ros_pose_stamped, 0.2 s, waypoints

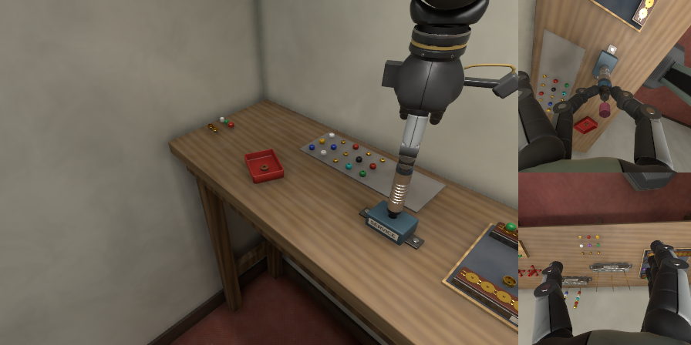R 476 -467 256, 0 0 -100, 0 100 0, 126, tips 0 -75 145, 23 74 147, 0 74 147, -23 74 147. L 629 31 158, 0 0 -100, -94 -33 0, 15, tips 0 18 145, 23 -102 129, 0 -15 147, -23 -102 129. Base. Camera 220 -122 442, 50 61 -61, 74 -67 -7
right_pose: {position: {x: 0.4760, y: -0.4674, z: 0.2559}, orientation: {x: 0.000, y: -1.000, z: -0.001, w: 0.001}}
right_gripper: {position: 0.1261}
right_thumb: {thumb_x: 0.0000, thumb_y: -0.0753, thumb_z: 0.1451}
right_index: {index_x: 0.0230, index_y: 0.0736, index_z: 0.1467}
right_middle: {middle_x: 0.0000, middle_y: 0.0736, middle_z: 0.1467}
right_ring: {ring_x: -0.0230, ring_y: 0.0736, ring_z: 0.1467}
left_pose: {position: {x: 0.6289, y: 0.0310, z: 0.1583}, orientation: {x: 0.816, y: -0.578, z: -0.002, w: 0.001}}
left_gripper: {position: 0.0153}
left_thumb: {thumb_x: 0.0000, thumb_y: 0.0177, thumb_z: 0.1453}
left_index: {index_x: 0.0230, index_y: -0.1022, index_z: 0.1293}
left_middle: {middle_x: 0.0000, middle_y: -0.0153, middle_z: 0.1471}
left_ring: {ring_x: -0.0230, ring_y: -0.1024, ring_z: 0.1291}
base: {forward: 0.0000, left: 0.0000, turn_left: 0.000}

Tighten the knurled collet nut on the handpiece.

right_pose: {position: {x: 0.4762, y: -0.4669, z: 0.2564}, orientation: {x: 0.000, y: -1.000, z: 0.000, w: 0.001}}
left_pose: {position: {x: 0.6285, y: 0.0313, z: 0.1582}, orientation: {x: 0.550, y: -0.835, z: 0.000, w: 0.002}}
left_gripper: {position: 0.0003}
left_thumb: {thumb_x: 0.0000, thumb_y: 0.0077, thumb_z: 0.1413}
left_index: {index_x: 0.0230, index_y: -0.0942, index_z: 0.1363}
left_middle: {middle_x: 0.0000, middle_y: -0.0023, middle_z: 0.1411}
left_ring: {ring_x: -0.0230, ring_y: -0.0944, ring_z: 0.1361}
base: {forward: -0.0004, left: 0.0007, turn_left: 0.000}
